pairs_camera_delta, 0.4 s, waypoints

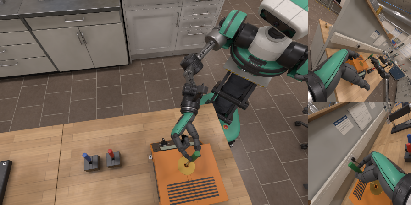R 124 166 532, 40 89 -21, -91 35 -23, 5, tips 15 33 125, 16 62 126, 7 44 67, -10 41 60, -21 40 54. L 484 -36 543, -97 2 23, 10 -87 49, 96, tips 15 12 123, 21 -106 124, 4 -106 125, -13 -107 122, -28 -104 102. Camera 1717, 2 -51 -86

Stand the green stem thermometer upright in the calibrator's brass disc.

R: position x=+3 y=+7 z=+16 grip=-5 thumb thumb_x=+1 thumb_y=+5 thumb_z=-1 index index_x=+1 index_y=-5 index_z=-1 middle middle_x=-1 middle_y=+0 middle_z=+1 ring ring_x=+0 ring_y=+0 ring_z=+0 little little_x=+0 little_y=+0 little_z=+0 | L: position x=+0 y=+0 z=+0
